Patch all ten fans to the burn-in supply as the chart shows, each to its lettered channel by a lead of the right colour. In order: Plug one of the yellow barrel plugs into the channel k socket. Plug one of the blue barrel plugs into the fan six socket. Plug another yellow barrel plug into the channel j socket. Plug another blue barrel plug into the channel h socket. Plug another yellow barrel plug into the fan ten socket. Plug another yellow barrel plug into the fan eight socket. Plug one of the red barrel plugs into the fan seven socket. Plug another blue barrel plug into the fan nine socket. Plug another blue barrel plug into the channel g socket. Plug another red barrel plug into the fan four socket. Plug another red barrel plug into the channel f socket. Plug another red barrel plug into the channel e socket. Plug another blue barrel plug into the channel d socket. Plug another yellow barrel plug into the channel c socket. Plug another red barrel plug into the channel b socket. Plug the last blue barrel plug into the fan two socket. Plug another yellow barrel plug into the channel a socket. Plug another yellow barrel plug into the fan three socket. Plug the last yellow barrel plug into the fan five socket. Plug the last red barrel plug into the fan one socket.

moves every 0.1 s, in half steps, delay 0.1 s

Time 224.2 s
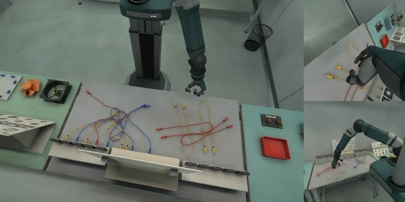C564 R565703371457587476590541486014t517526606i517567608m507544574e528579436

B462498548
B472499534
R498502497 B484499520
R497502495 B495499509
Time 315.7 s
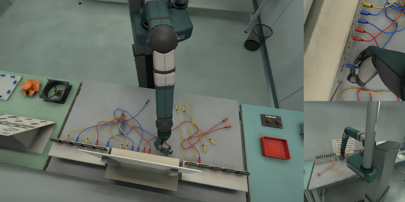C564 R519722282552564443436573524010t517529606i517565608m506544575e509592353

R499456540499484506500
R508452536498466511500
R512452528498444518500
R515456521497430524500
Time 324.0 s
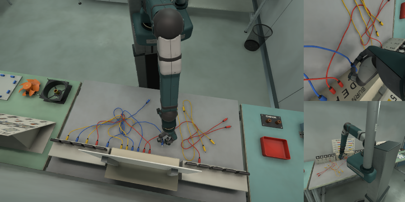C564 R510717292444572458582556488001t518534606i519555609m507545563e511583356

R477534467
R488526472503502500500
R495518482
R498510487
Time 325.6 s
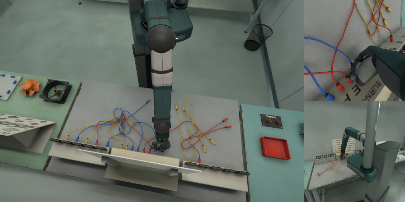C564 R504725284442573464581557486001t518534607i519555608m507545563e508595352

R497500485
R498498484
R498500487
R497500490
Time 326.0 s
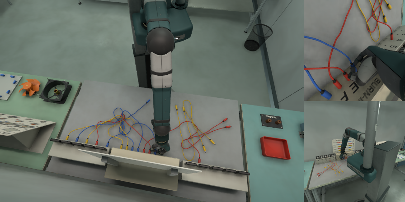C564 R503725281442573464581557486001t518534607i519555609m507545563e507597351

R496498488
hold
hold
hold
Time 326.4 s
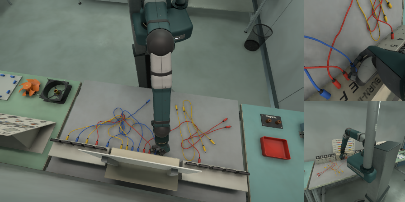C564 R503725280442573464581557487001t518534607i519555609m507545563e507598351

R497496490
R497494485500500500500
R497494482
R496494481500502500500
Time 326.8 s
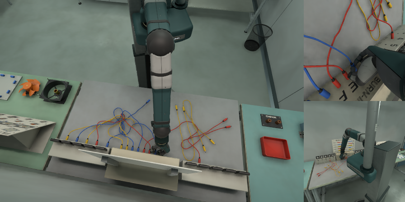C564 R503725279442573464581558487001t519534606i519555609m507545563e507599351

R496494481
R497494482500502500500
hold
hold
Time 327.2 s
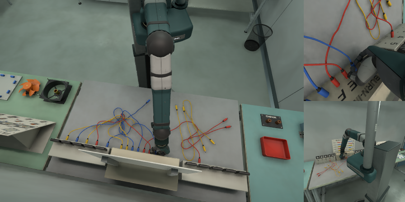C564 R503725278442574466581558487001t520534606i519555609m507545563e507600351

Rt499512494
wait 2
R500494493
R500494497
R501494502
R502496506500500500500
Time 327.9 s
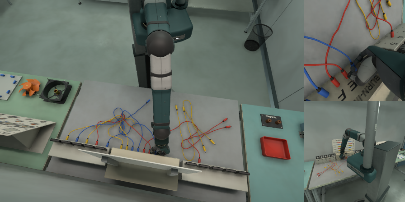C564 R503725278442573465581558487001t519534606i519555609m507545563e507599351

hold
R502496503t500509496i503487491
Rt500503498i501495497
Rt501499500i501501500
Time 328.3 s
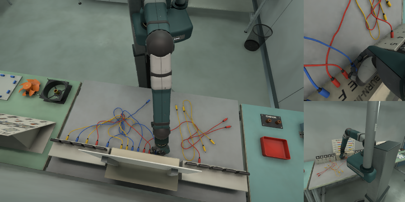C564 R503725279442574465581558487001t518534606i518556609m507545563e507598351

Rt501497500i500503499
Rt501494500i500505499
Rt499494500i499508499m500499505
Rt499497500i499506499m500499506
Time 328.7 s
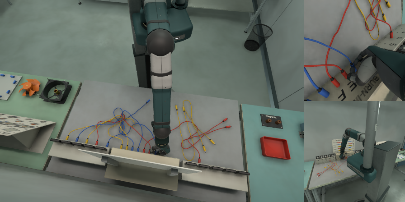C564 R503724279442574465581557487007t519530606i519560608m507545563e507598351

Rt499501500i499503499m500500506
Rm500500506
R498500501i500499500m500500505
Rm500499504
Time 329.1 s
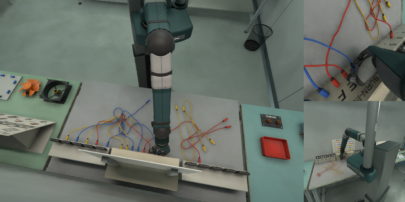C564 R503725279442574465581558487010t518529606i518564608m507544571e507598351

Rm500500502
hold
R501498502
R509490509500498500500
R515480518500496500500t499494501i499506500
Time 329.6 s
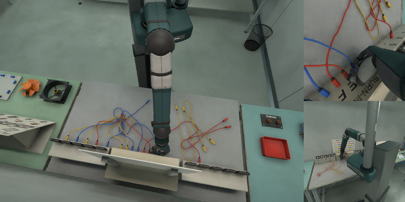C564 R503724279442574465581558487009t518530606i518564608m507544574e507598351

R518470529500496500500
R524464534499496498500t499496500
R547466535494500495500
R571472531486504490500
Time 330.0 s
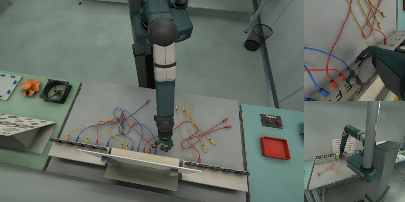C564 R508718285443573462581557488017t517525607i517569608m507544574e509589354

R598488521480506485500
R617504513478508479500
R625518507477510475500
R627524506478508472500
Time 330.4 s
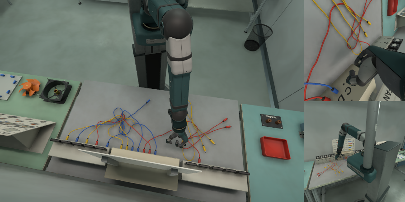C564 R534717289452574453588541474017t517525607i517570608m507544574e523586357

R623528508479508471500
R619530509481506469500
R606528508485504472500
R588526507487502475500
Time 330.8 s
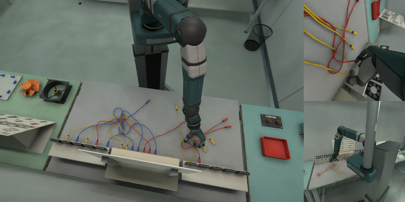C564 R558723290465576445592518466017t517525606i517570608m507544574e535594359

R568522506491502480500
R549520504494502485500
R534514503496500491500
R522508504498500494500
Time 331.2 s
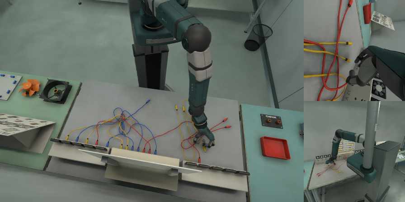C564 R569727291473577442593505464017t517525606i517570608m507544574e540601360

R511502502
hold
R500500500
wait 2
R504512492
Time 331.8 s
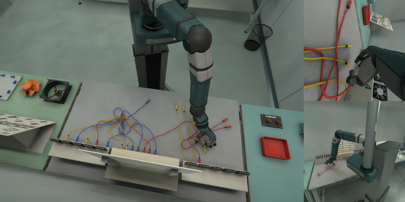C564 R571727291474577442593504463017t517525606i517570608m507544574e541602360

R510524486
R512534486498498501500
R510534490
R504526495
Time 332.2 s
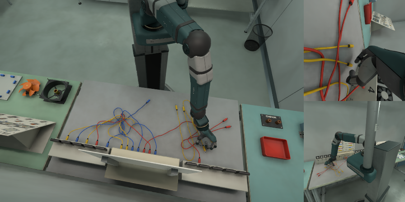C564 R573733288474577441593504464017t517525606i517570608m507544574e541610359

R502516499
R501510502
hold
hold
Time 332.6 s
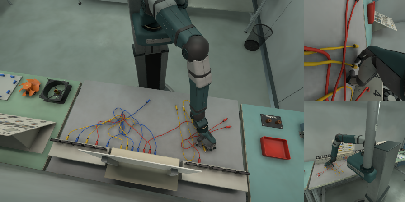C564 R573736288475577441593504464017t517525606i517569607m507544574e541612359

R501502502500500500500t501505500i501495501
hold
hold
Rt500502500i501495500
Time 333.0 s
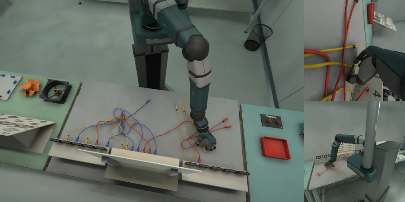C564 R574735288475577441593503464011t518529607i518566608m507544574e541612359

R496504501i501495500
Rt500502500i500495500
Rt500503500i500495500
Rt500502500i500495500
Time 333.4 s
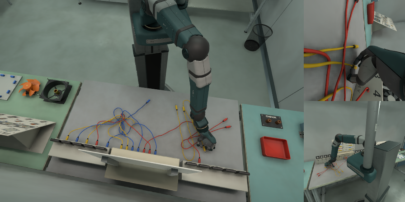C564 R573736288475577441593503464007t518531607i518561608m507544574e541612359

Rt500500499i500499499
Rt500501498i500498499m500500498
Rt501504497i501497498m500500497
Rm500500497
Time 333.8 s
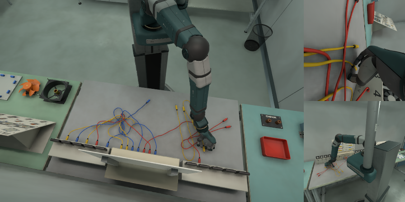C564 R573736288475577441593503464004t518532605i518559607m507544572e541612359

Rt501505499i501495499m500500497
Rm500500497
Rt500503500m500500497
Rt500504499i501494498m500500497
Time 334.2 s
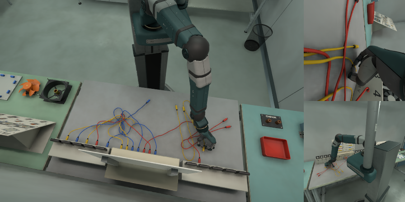C564 R573736288475577441593503464002t518534605i519558607m507544569e541612359

Rm500500497
Rt500506498i501493497m500500497
Rt501511495i502489493
R497500500t501513493i503486491m500501498
R497488500m500501498
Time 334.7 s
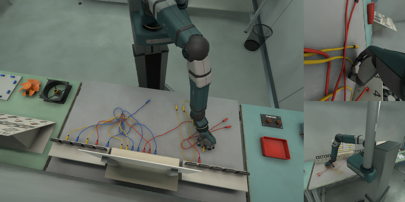C564 R573735288475577441593503464001t518535606i518557608m507544565e541612359

R494470499t501512494i503487492
R478452501500504500500t500508497i502491495
R455442502500508500500t500506498i502493496m500500499
R428444502500510500500i502492495
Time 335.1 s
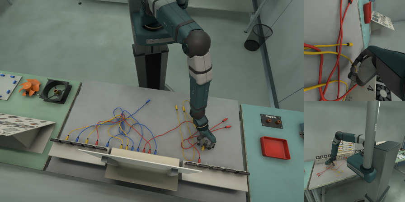C564 R570728288474577441593503463002t518534606i519557608m507545563e540606359

R406452503498514501500t500508496i501490494
R393462505498516501500t500510495i501489493
R387470504498518501500t501512494i503488493
R385478503498520501500t501513493i503487492
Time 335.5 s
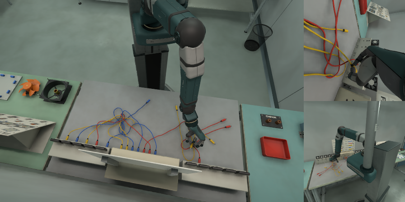C564 R550718290467576444588503453002t518534607i518556607m507545562e532593358

R384484501501520502500t501515492i503486491
R382488503500520503500t501513493i503488492
R380494504498522501500t500512493i502489493
R383506504498522501500t500510495i502491495
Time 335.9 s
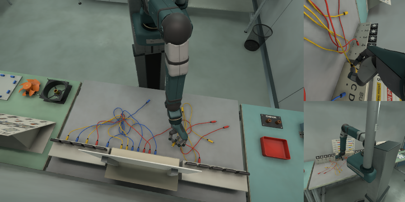C564 R522715291458575450579503439001t518534607i520556607m507545562e516587355

R389518502501518504500t500511494i501490494
R418522499506506513500t501510495i498491494
R452520495515490521500t501508495i500492495
R489514491523474533500t501509495i501493497
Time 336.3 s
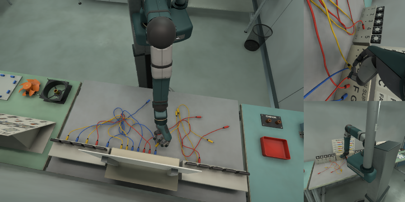C564 R505719291449573455576513436000t518539604i520551604m507545562e507589354

R513510491529460538500t501508497i501494498
R525508490531454537500t500500503i500500503m499499512
R526508489530454532500t500502502
R522506489525462524500t500503502
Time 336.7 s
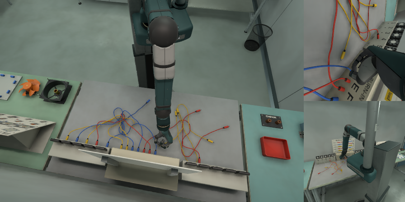C564 R509721289445569453583546469000t517539606i520551607m506543571e510588354

R513502494514480512500t501504498i501496498m500500502
Rt501508495i501492495m500500497
R501500502500500500500t501503497i500496498
Rt500502499i499498499m500500497
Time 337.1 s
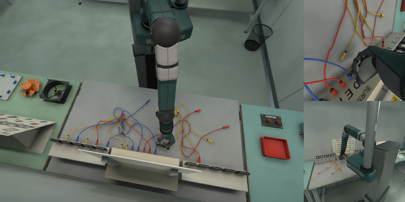C564 R510721288445568452583552479000t517541606i521550607m506544571e511589354

Rt500501499m501500497
R500500500499502498500i500499499m501500497
R501502504497508495500m500500498
R500504510494518487500
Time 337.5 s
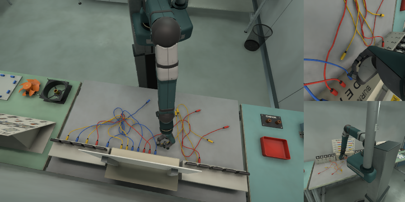C564 R510721288445568452583551477000t517540606i520551607m507544568e511589354

R500506514489528481500
R500506517486536473500t500501499
R499510523484542467500
R499512523483544466500i500500499
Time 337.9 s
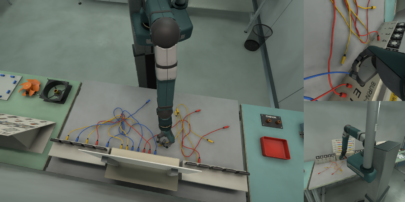C564 R510723292447575460581531450000t517539606i520551607m506544568e511589354

R498512521484538467500t500496500i499506500m500500502
R498510518486530473500t500489500i498514501m500501504
R499506513491522480500t500487500i498517501m500501504
R500504510492516486500t500489500m500500502
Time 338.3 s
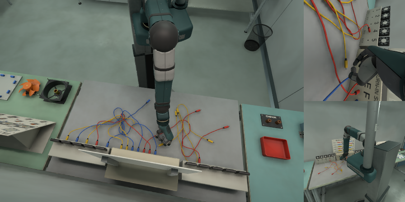C564 R510726296455582464571509430008t517531606i518563608m506544571e510592353

R499504506496510491500i499506500m500500502
R500504503497506495500m500499503
hold
Ri500499500
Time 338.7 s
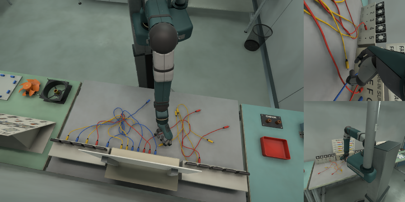C564 R510726297457583464568503427016t517525606i517569608m506543574e509593353

R500498500500500500500t500501500
hold
hold
R502514489
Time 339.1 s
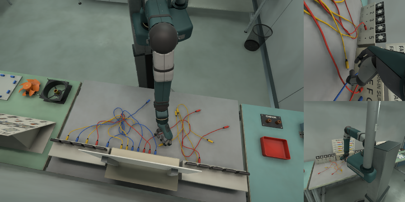C564 R510726297457583464568503427015t517526606i517568608m506543575e509593353

R505528477
R505536477
R505538482
R503532490
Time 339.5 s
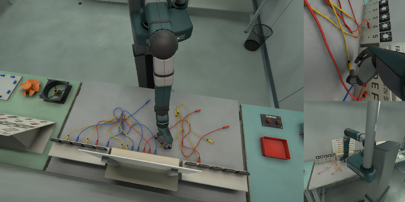C564 R511732293457583464568503427015t517526606i517568608m506543575e510598351

R503520498
R503510500
hold
hold
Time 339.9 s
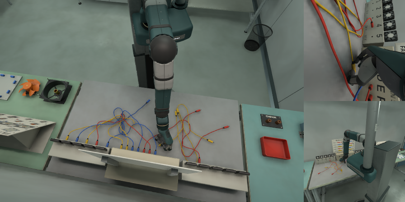C564 R512736292458583464568503427015t517526606i517568607m506543575e510603351

Rt501504500i501495500
R498502501501500502500
R498502501
Rt500502500i500496501
Rt500502500i500496501
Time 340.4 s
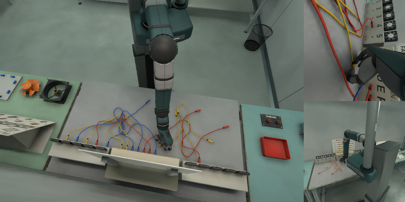C564 R512736292457583464568503427009t518529606i518564607m506543575e510603351

Rt500502500i500496501
Rt500503500i501495500
Rt500503500i501495500
Rt500503500i501495500
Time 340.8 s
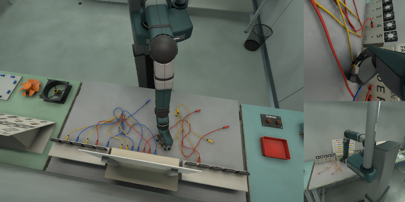C564 R512736292457583464568503427004t518532606i518559607m506543575e510603351

Rt500499500i499500500
Rt500501498i500499499m500500499
Rt500503497i500497498m500500497
Rt501505497i501496498
